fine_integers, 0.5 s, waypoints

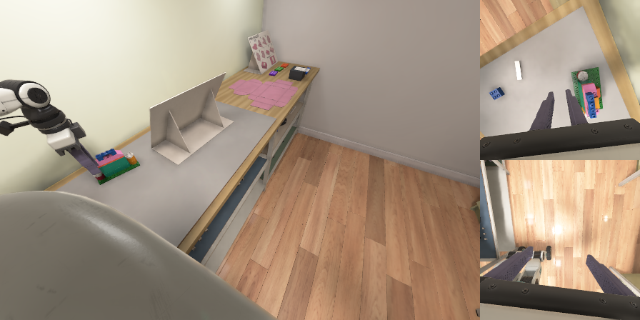R 331 -361 306, 0 0 -100, -16 -99 0, 128. L 225 669 130, 0 1 -100, 35 94 1, 28. Base. Head 30 46. Camera 140 40 566, 60 35 -72, 50 -87 0
33079,-36142,30625,31300,-2600,-34,12800,22472,66895,12969,5582,30894,140,2791,0,0,0,5215,8011

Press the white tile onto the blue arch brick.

33064,-36150,30623,31304,-2599,-23,12800,10781,56933,5685,6968,30606,-37,2791,1,1,0,5197,8009
